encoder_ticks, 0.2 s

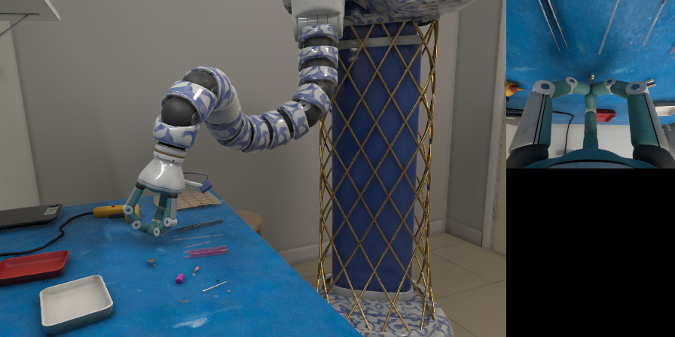R joints -2 12 28 24 39 -39 -10, 768 -486 23, 20 -28 -94, 98 15 17, 2, tips 0 -10 133, 8 6 133, -6 3 132. Torso joints 458. Camera 1402 -108 290, -95 -24 -20, -23 97 -4
2027,2181,2365,2320,2496,1605,1935,2,0,-10,133,8,6,133,-6,3,132,458

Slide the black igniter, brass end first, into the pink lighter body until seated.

1990,2189,2364,2314,2465,1602,1952,0,0,-7,131,5,3,131,-5,3,131,458
